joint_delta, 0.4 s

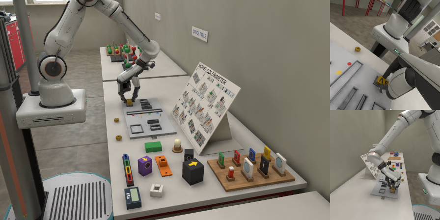R joints -13 26 112 -21 94 160, 411 90 45, 0 0 -100, -100 0 0, 10, tips 22 45 176, 22 88 178, 9 64 89, -14 61 79, -31 59 72. Torso joints 471. Base. Camera 280 -1331 592, 21 89 -40, 97 -23 -1

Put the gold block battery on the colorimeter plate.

R500509502506485504490t501511497i502489497m500500500r500500500l501499501 B500500500
